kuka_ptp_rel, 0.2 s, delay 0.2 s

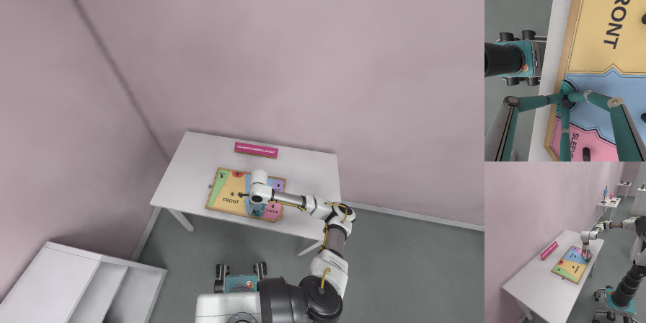R joints 61 39 -72 123 79 -101 112, 428 -86 35, -17 3 -98, 83 -53 -16, 10, tips 0 -11 199, 10 6 199, -10 6 199. Torso joints 349. Base. Camera 82 -9 1062, 56 -2 -83, -4 -100 0

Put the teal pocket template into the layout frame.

PTP_REL {A1 -0.38, A2 0.27, A3 -1.14, A4 2.61, A5 -3.90, A6 -0.06, A7 3.52}
GRIP(0.0)
SET_index({index_x -1.0, index_y 0.4, index_z -0.5})
SET_middle({middle_x 1.9, middle_y -0.5, middle_z -0.4})
